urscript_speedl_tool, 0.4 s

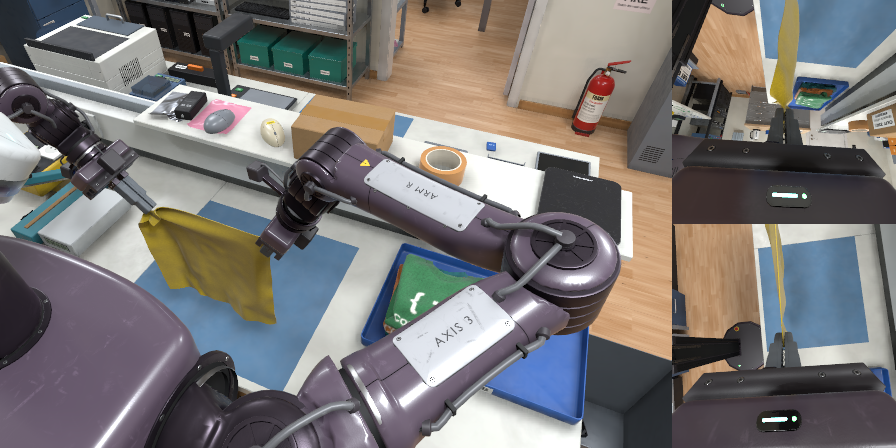R -123 612 539, -45 87 21, 42 0 91, 2. L -366 602 639, 65 70 -28, 39 0 92, 2. Base. Camera 975, -1 72 70, 100 1 0

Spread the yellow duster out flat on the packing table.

speedl(in_tool([-0.052, -0.001, 0.092, 0.00, 0.00, 0.00]), a=5) # right
rq_move(255) # right
speedl(in_tool([0.074, 0.001, 0.075, 0.00, 0.00, 0.00]), a=5) # left
rq_move(245) # left
set_base([0.000, 0.000, 0.000])
